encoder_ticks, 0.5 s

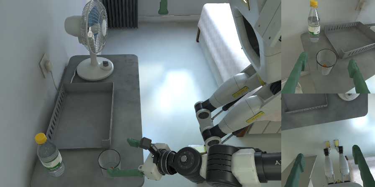R joints 167 0 -101 95 -73 48 -172, 433 23 470, 0 0 -100, 0 -100 0, 124. L joints 33 84 -38 108 -5 3 70, 584 461 150, 74 -43 -52, -50 -87 0, 108. Torso joints 456. Camera 543 843 801, -3 -72 -69, -100 4 0
3945,2045,903,3135,1218,2593,97,124,2429,3000,1618,3280,1993,2080,2842,108,456

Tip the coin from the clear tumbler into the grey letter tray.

3945,2046,903,3136,1218,2592,97,124,2499,2834,1604,3159,1910,2069,2739,108,456
